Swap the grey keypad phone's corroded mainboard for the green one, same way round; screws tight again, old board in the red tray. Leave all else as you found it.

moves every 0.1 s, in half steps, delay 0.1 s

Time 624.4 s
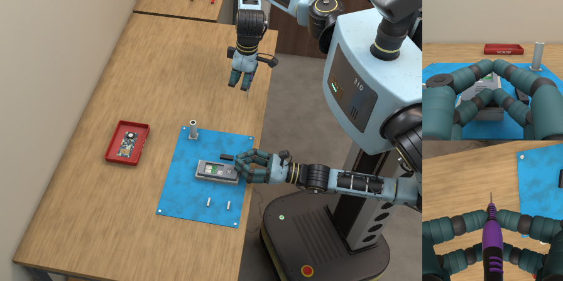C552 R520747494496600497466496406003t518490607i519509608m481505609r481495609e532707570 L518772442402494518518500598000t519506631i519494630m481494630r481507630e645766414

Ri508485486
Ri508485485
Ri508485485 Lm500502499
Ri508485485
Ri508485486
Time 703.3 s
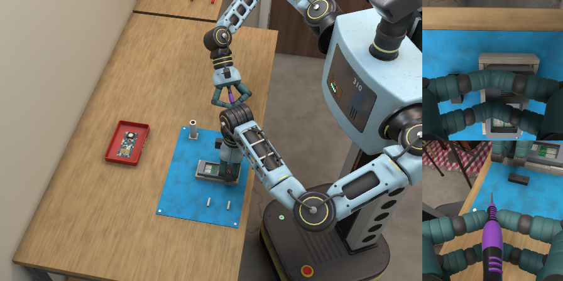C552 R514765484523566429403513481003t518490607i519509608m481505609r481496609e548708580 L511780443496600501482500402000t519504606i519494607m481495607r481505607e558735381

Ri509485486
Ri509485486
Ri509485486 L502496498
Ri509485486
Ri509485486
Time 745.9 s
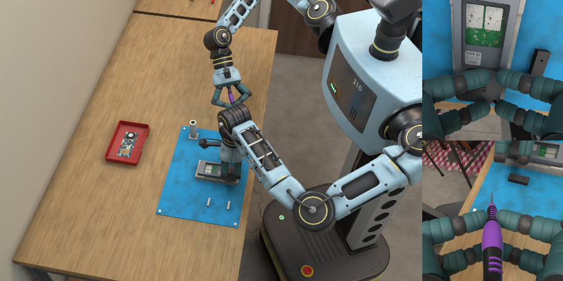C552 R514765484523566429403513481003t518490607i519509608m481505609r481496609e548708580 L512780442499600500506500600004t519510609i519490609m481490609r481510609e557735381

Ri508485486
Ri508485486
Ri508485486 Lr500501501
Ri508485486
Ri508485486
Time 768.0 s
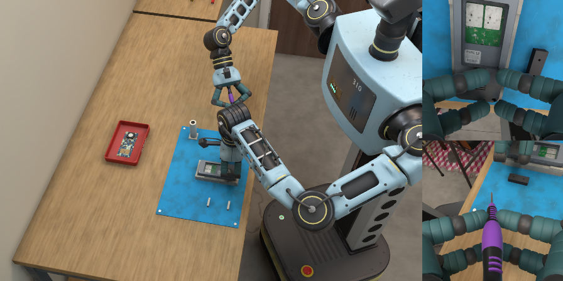C552 R514765484523566429403513481003t518490607i519509608m481505609r481496609e548708580 L512780443500600500506500600004t519510609i519490609m481490609r481509609e557735382

Ri508485486
Ri508485486 L504504500
Ri508485486
Ri508485486
Ri508485486 Lr500501500
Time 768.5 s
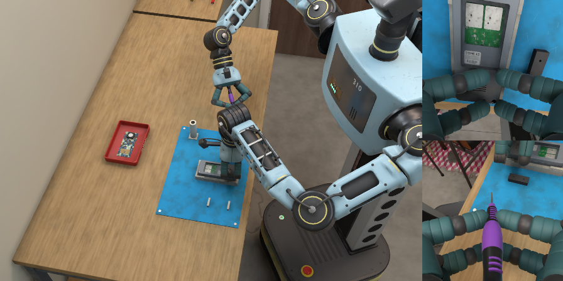C552 R514765484523566429403513481003t518490607i519509608m481505609r481496609e548708580 L512780443500600500506500600004t519510609i519490609m481490609r481509609e557735382

Ri508485486
Ri508485486 L502502498
Ri508485486
Ri508485486 Lm500500501
Ri508485486 Li500500501
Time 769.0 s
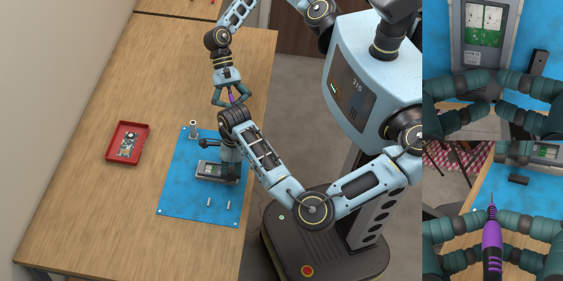C552 R514765484523566429403513481003t518490607i519509608m481505609r481496609e548708580 L512780443500600500506500600004t519510609i519490609m481490609r481510609e557735382

Ri508485486
Ri508485486
Ri508485486
Ri508485486
Ri508485486
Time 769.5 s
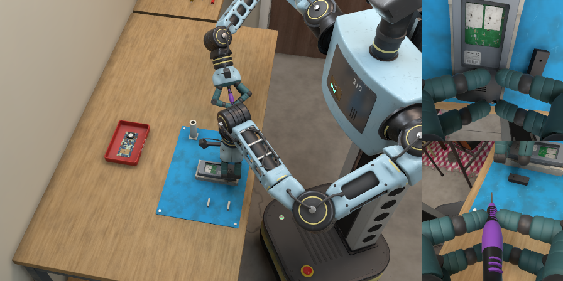C552 R514765484523566429403513481003t518490607i519509608m481505609r481496609e548708580 L512780443500600500506500600003t519510609i519490609m481490609r481510609e557735382

Ri508485486 Lm500499501
Ri508485486
Ri508485486
Ri508485486
Ri508485486 Lt500495501i500505501m500504501r500495501
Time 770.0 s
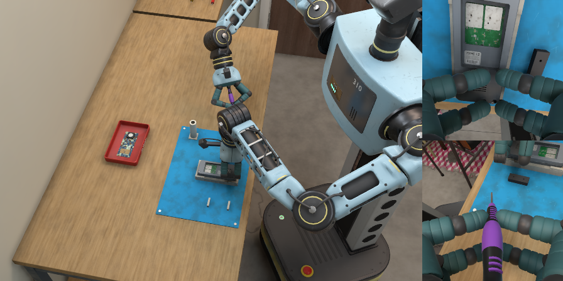C552 R514765484523566429403513481003t518490607i519509608m481505609r481496609e548708580 L512780443500600500506500600003t519510609i519490609m481490609r481510609e557735382

Ri508485486 Lt500495500i500505500m500505500r500495500
Ri508485486 L502504500t500495500i500505500r500495500
Ri508485486 Lt500497498i500505497m500505497r500495497
Ri508485486 Lt500495496i500508494m500507494r500492494
Ri508485486 Lt500497498i500505497m500503498r500497498
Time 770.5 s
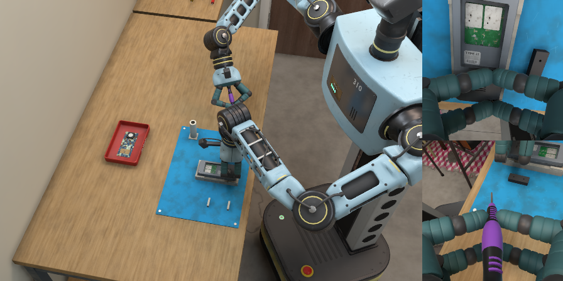C552 R514765484523566429403513481003t518490607i519509608m481505609r481496609e548708580 L512780443500600500506500600000t519505609i519494609m481495608r481505608e557735382

Ri508485486 Lm500503498r500497498
Ri508485486 L504504498t500497498i500505497m500504498r500496498
Ri508485486 Li500506496m500505497r500495497
Ri508485486 L502506498i500504497m500503498r500497498
Ri508485486
Ri508485486
Ri508485486 Li500505497m500504498r500496498
Ri508485486 Li500506497
Ri508485486 Li500505497
Ri508485486 Li500504498m500503499r500497499
Ri508485486
Ri508485486
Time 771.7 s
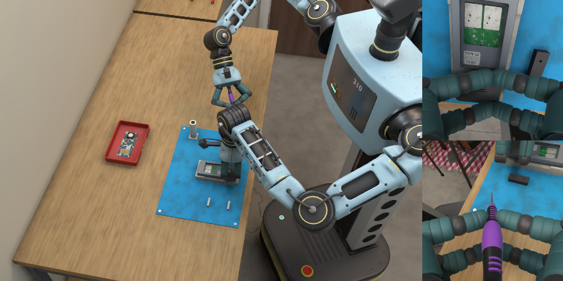C552 R514765484523566429403513481003t518490607i519509608m481505609r481496609e548708580 L512780443500600500506500600000t519505608i519494608m481494608r481505608e557735382

Ri508485486
Ri508485486
Ri508485486
Ri508485486
Ri508485486
Ri508485486
Ri508485486
Ri508485486
Ri508485486
Ri508485486
Ri508485486 Lm500504498
Ri508485486
Ri508485486
Ri508485486
Ri508485486
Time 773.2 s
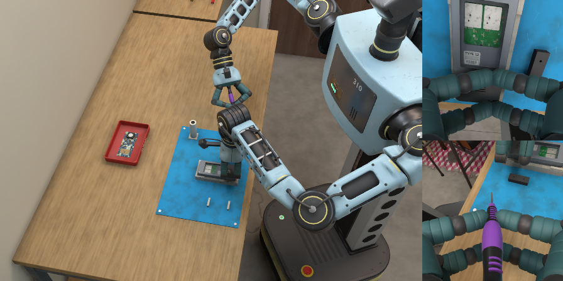C552 R514765484523566429403513481003t518490607i519509608m481505609r481496609e548708580 L512780443500600500506500600000t519505608i519494608m481495608r481505608e557735382

Ri508485486
Ri508485486 L504506498500500498500
Ri508485486
Ri508485486
Ri508485486 Li500505498
Ri508485486 Li500505497m500504498r500496498
Ri508485486
Ri508485486 L502506500i500504498m500503498r500497498
Ri508485486
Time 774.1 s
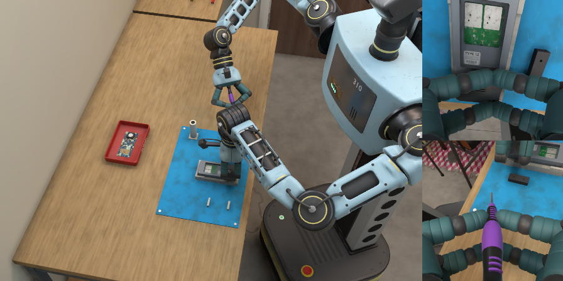C552 R514765484523566429403513481003t518490607i519509608m481505609r481496609e548708580 L512780443501600500506500600000t519505608i519494608m481495608r481505608e557735382

Ri508485486 Li500505497m500504498r500496498
Ri508485486 Li500506497
Ri508485486 Li500505497
Ri508485486 Li500504498m500503499r500497499
Ri508485486 Li500505497m500504498r500496498
Ri508485486 Li500506497
Ri508485486 Lt500496498m500505497r500495497
Ri508485486 Lt500497498r500496497
Ri508485486 L502508498i500505497m500504498r500496498
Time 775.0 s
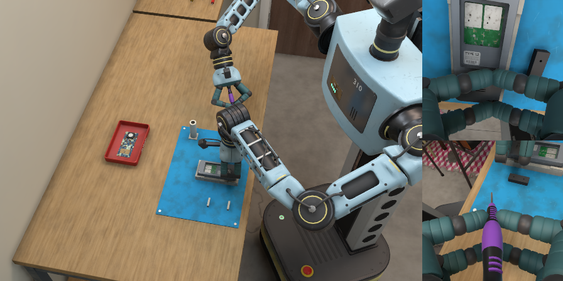C552 R514765484523566429403513481003t518490607i519509608m481505609r481496609e548708580 L512780443501600500506500600000t519505608i519494608m481495608r481505608e557735382

Ri508485486 Li500506497
Ri508485486 L502510498500500498500t500496498i500506496m500505497r500495497
Ri508485486 L502512498500498498500
Ri508485486 L502512498500494498500t500498499i500504498m500504498r500497498
Ri508485486 L502512498500492498500r500497499
Ri508485486 L504512496500490498500t500497499i500505498r500496498
Ri508485486 L504512496500488498500m500505498
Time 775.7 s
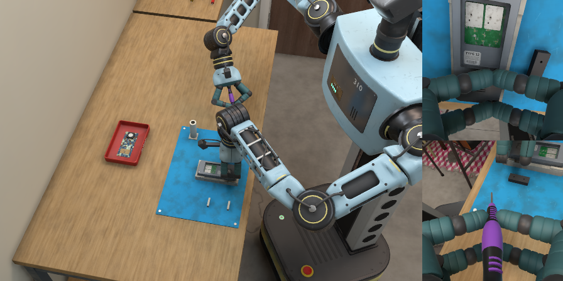C552 R514765484523566429403512481003t518490607i519509608m481505609r481496609e548708580 L512781443501600500503500600000t519506608i519494608m481495607r481505607e557735382

Ri508485486 L504512496500488500500m500504498
Ri508485486 L502512496500488500500m500505498
Ri508485486 L502512496500490500500i500506497
Ri508485486 L502512496500492498500t500496498m500506497r500495497
Ri508485486 L502512496500494498500m500505498r500496498
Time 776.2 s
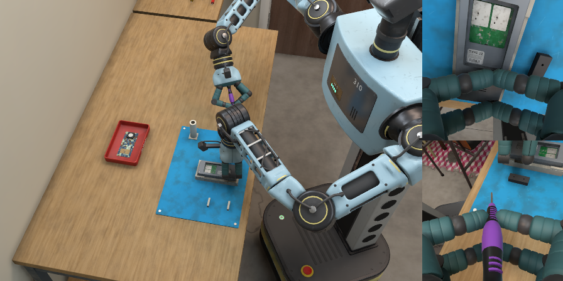C552 R514765484523566429403512481003t518490607i519509608m481505609r481496609e548708580 L512781442501600500496500600000t519506608i519495608m481495607r481505607e557736382

Ri508485486 Lr500495497
Ri508485486 Lt500495498m500506497
Ri508485486 Li500507496m500507496r500494496
Ri508485486
Ri508485486 Lm500506497
Ri508485486 Lm500507496
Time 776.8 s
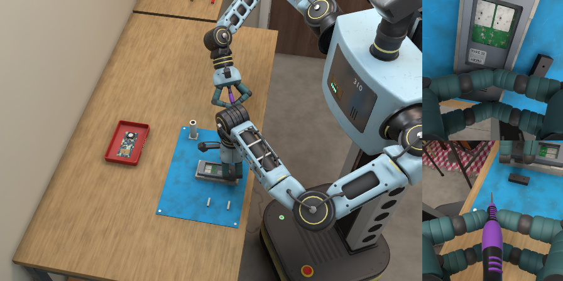C552 R514765484523566429403513481003t518490607i519509608m481505609r481496609e548708580 L512781442501600500495500600000t519506608i519495608m481495607r481505607e557736382

Ri508485486 Lt500495497i500508495r500493496
Ri508485486 Lt500494497m500508495r500492495
Ri508485486 Lr500493495
Ri508485486 Lt500496499i500505498m500505498r500496498
Ri508485486 Lt500497500i500503499m500503499r500497499
Ri508485486
Ri508485486 Lt500497499i500504498m500504499
Ri508485486 Li500505498m500504498r500496498
Ri508485486 Lt500496498i500505497m500505497
Ri508485486 Lt500497500i500504499m500503499r500497499
Ri508485486 Lt500497499i500504498r500497498
Ri508485486 Li500505498m500504498r500496498
Ri508485486
Ri508485486 Li500504498m500503499r500497499
Ri508485486 Li500505498m500504498r500496498
Ri508485486 Lt500496499m500505498
Ri508485486
Ri508485486 Lt500497499i500504498m500504499r500497499
Ri508485486 Li500505498m500504498r500496498
Ri508485486 Lt500496498i500506497m500505497
Ri508485486 Lr500495497
Ri508485486 Lt500497499i500504498m500504499r500497499
Ri508485486 L504512498500500500500i500505498m500504498r500496498
Ri508485486 L504512498498500502500t500496499m500505498
Ri508485486 L504514498498500504500t500496498i500506497r500495497
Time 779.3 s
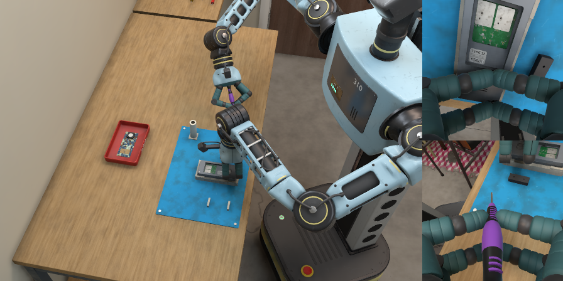C552 R514765484523566429403513481003t518490607i519509608m481505609r481496609e548708580 L512781442501600500495500600000t519505608i519495608m481495607r481505607e557736382

Ri508485486 Lt500497499i500504498m500503499r500497499
Rt499510491i508485486 L504514498500498504500i500505498m500504499
Ri508485486 L504516498i500505497m500505498r500496498
Ri508485486 L502516498500498504500t500496498i500506497r500495498
Ri508485486 Lt500497499i500504498m500503499r500497499
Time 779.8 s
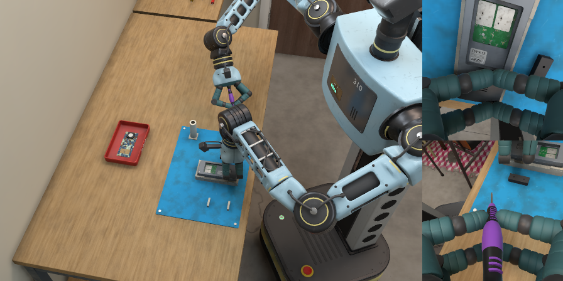C552 R514765484523566429403513481003t518490607i519509608m481505609r481496609e548708580 L512781442498600500494500600000t519506608i519495608m481495606r481505607e558736381

Ri508485486
Ri508485486 Lm500504500r500496499
Ri508485486 L504516498m500503500r500497500
Ri508485486
Ri508485486
Ri508485486
Ri508485486
Ri508485486
Ri508485486
Ri508485486
Ri508485486
Ri508485486 L502512498500500498500
Ri508485486 L502508498
Ri508485486 L502506498500500496500
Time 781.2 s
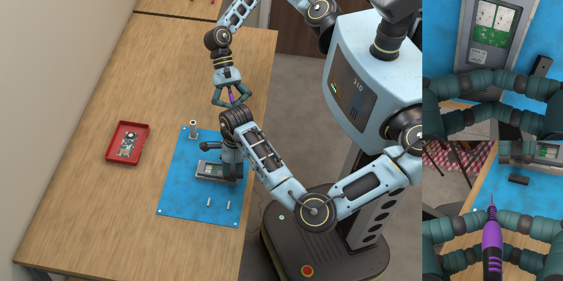C552 R514765484523566429403513481003t518490607i519509608m481505609r481496609e548708580 L512781442498600500494500600000t519505608i519494608m481494606r481505607e558736381

Ri508485486 L502504498
Ri508485486 L502502498
Ri508485486 L502500498500500498500
Ri508485486 L502498498
Ri508485486 L502496498
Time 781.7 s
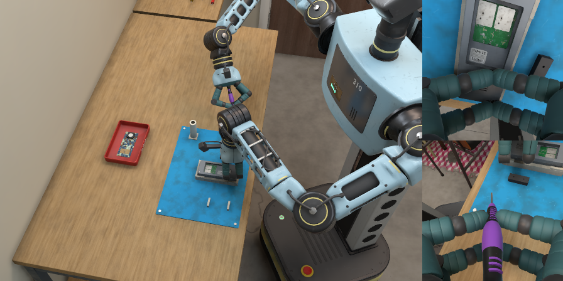C552 R514765484523566429403513481003t518490607i519509608m481505609r481496609e548708580 L512780442500600500494500600000t519506609i519494609m481495608r481505608e558736382

Ri508485486 L504496498i500505497m500504498r500497498
Ri508485486 L504494498r500496498
Ri508485486 Li500506496m500505497r500495497
Ri508485486 L502496500t500496497m500506496
Ri508485486 Li500507495r500494495
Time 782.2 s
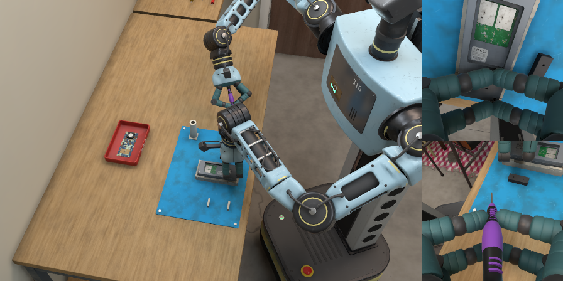C552 R514765484523566429403513481003t518490607i519509608m481505609r481496609e548708580 L512779442500600500494500600000t519506609i519494609m481494609r481506609e558736382

Ri508485486 L502498500t500495497i500508495m500507495r500493495
Rt500510492i508485486 Lt500496498i500506497m500505497r500495497
Ri508485486 Lt500499499i500502499m500501499r500499499
Ri508485486 Lt500500499i500501499
Ri508485486 Li500501498
Ri508485486 Lr500499498
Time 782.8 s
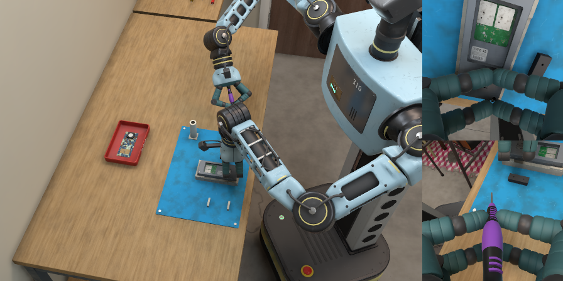C552 R514765484523566429403513481003t518490607i519509608m481505609r481496609e548708580 L512779442500600500494500600000t519507609i519493609m481494609r481507608e557736382

Ri508485486
Ri508485486
Ri508485486 Lm500501499
Ri508485486
Ri508485486
Ri508485486 Lt500501499i500500499m500499499r500500499
Ri508485486 Lt500504500i500497500m500497500r500503500
Ri508485486 Lt500505501i500495501m500495501r500504501
Ri508485486 Li500496501
Ri508485486 Lt500501500m500498500
Ri508485486
Ri508485486
Ri508485486
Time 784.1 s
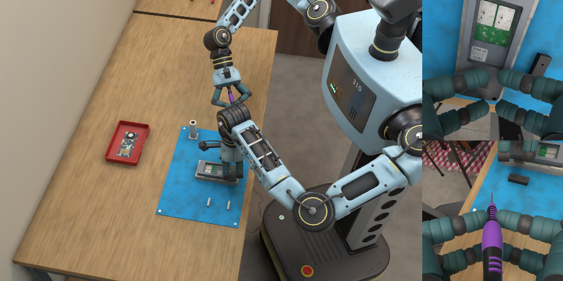C552 R514765484523566429403513481003t518490607i519509608m481505609r481496609e548708580 L512779442500600500494500600004t519510609i519490609m481490609r481510609e557736382

Ri508485486 Lt500499500i500501500m500501500r500499500
Ri508485486
Ri508485486
Ri508485486
Ri508485486
Ri508485486
Ri508485486 L502500498
Ri508485486 L502502498
Ri508485486 L502504498
Ri508485486 L502504500
Ri508485486 L502504500
Ri508485486
Ri508485486 L502502500
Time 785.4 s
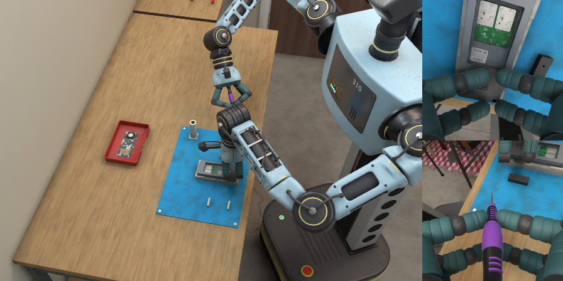C552 R514765484523566429403513481003t518490607i519509608m481505609r481496609e548708580 L512780442500600500494500600004t519510609i519490609m481490609r481510609e558736382

Ri508485486
Ri508485486
Ri508485486
Ri508485486 L504502498
Ri508485486
Ri508485486
Ri508485486 Lr500501500
Ri508485486
Ri508485486 Lt500499500i500501500m500501500r500499500
Ri508485486 L502502500t500495500i500505500m500505500r500495500
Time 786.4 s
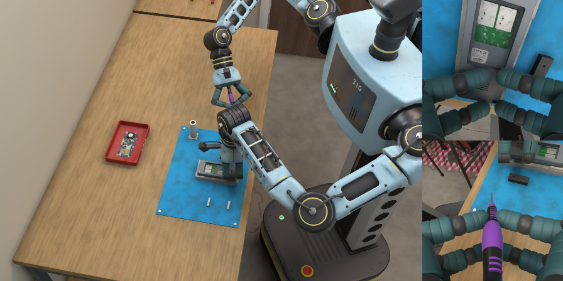C552 R514765484523566429403513481003t518490607i519509608m481505609r481496609e548708580 L512780442500600500494500600003t519510609i519490609m481490609r481510609e558736382

Ri508485486
Ri508485486 L502502500t500496500m500505500r500495500
Ri508485486 Lt500499499i500503498m500503498r500497498
Ri508485486 Lt500499498
Ri508485486 L502504498
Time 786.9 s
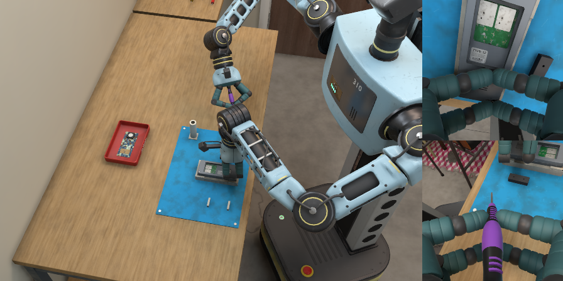C552 R514765484523566429403513481003t518490607i519509608m481505609r481496609e548708580 L512780442500600500494500600000t519506608i519494608m481495608r481505608e558736382

Ri508485486 L502504500t500497499i500504498m500502499r500498499
Ri508485486 Le498494498
Ri508485486
Ri508485486 L502504498t500498499i500504498m500503499r500497499
Ri508485486 Lm500504498r500496498
